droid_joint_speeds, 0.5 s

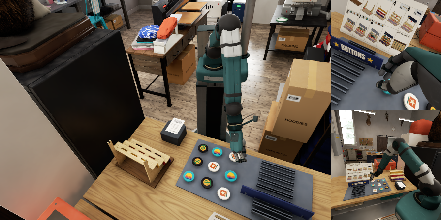R joints -14 41 110 -13 37, 631 174 1016, 8 39 -92, 97 -26 -3, 11, tips 15 34 125, 24 60 125, 7 60 125. Torso joints 782. Base. Camera 1194 41 1845, -69 -26 -68, -23 96 -13

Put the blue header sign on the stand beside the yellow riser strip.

[-0.16, 0.43, -0.81, 0.25, 0.20, 0.89, 0.000, 0.000, 0.000, 0.000, 0.000, 0.000, 0.000, 0.000, 0.000, 0.000, 0.000, 0.000, 0.000]
